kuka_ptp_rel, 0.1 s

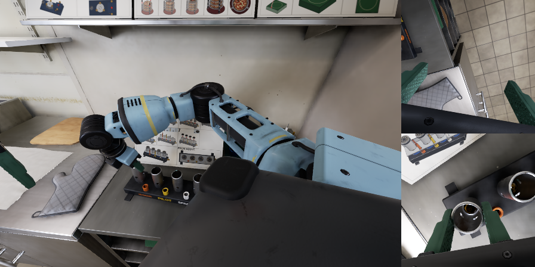R joints 112 34 -100 92 82 -96 -40, 528 -233 118, 4 -30 -95, -99 -14 0, 39. L joints 143 16 -99 90 -57 91 -108, 431 31 340, 0 0 -100, 0 100 0, 110. Torso joints 471. Base. Head -55 36. Camera 120 -72 537, 46 -66 -59, -82 -57 0

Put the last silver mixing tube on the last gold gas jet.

R: PTP_REL {A1 -0.25, A2 0.01, A3 -0.07, A4 0.06, A5 -0.20, A6 0.19, A7 0.12}
R: GRIP(28.9)
